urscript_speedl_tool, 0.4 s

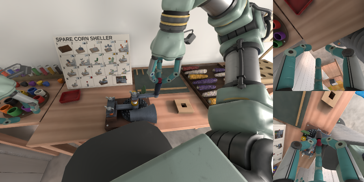R 83 208 255, -1 100 0, 0 0 -100, 14, tips 0 -14 146, 15 8 146, -12 7 147. L -386 282 164, -1 100 1, 99 1 11, 45, tips 0 30 146, 27 -15 147, -26 -16 146. Base. Head -22 47. Camera 430, 0 73 68, 100 0 0

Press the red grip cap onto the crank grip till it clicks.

speedl(in_tool([0.001, -0.001, -0.009, 0.00, 0.00, 0.00]), a=5) # right
rq_move(255) # right
set_thumb([0.000, 0.000, 0.000]) # right
set_index([0.001, 0.001, 0.003]) # right
set_middle([-0.003, 0.000, 0.000]) # right
speedl(in_tool([0.000, 0.000, 0.000, 0.00, 0.00, 0.00]), a=5) # left
rq_move(174) # left
set_thumb([0.000, 0.000, 0.000]) # left
set_index([0.000, 0.000, 0.000]) # left
set_middle([0.000, 0.000, 0.000]) # left
set_base([0.000, 0.000, 0.000])
set_head([0.00, 0.00])
